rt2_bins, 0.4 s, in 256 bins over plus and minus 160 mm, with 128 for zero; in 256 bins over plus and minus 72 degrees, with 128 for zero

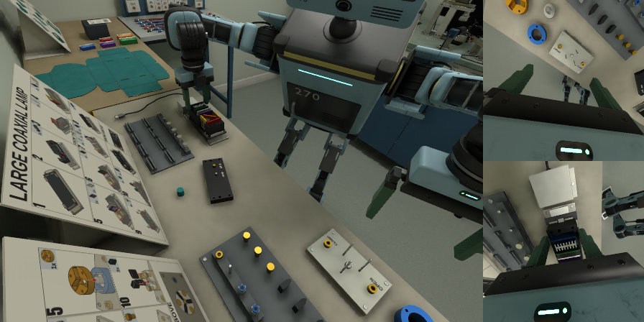R 378 -345 923, -1 0 -100, -92 39 1, 57. L 617 273 1049, 0 0 -100, 0 -100 0, 110. Base. Camera 912 133 1349, -63 -34 -70, -52 85 6

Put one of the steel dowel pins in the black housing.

0 147 113 149 128 128 128 216 128 128 128 128 128 128 0 128 128 128
